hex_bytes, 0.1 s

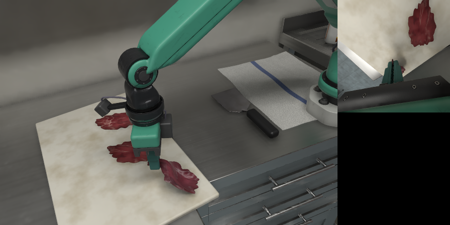R -67 424 400, 1 100 0, 2 0 100, 4. Camera 507, -5 60 80, 100 9 0

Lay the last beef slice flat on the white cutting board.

87F80A85E800800800F0C
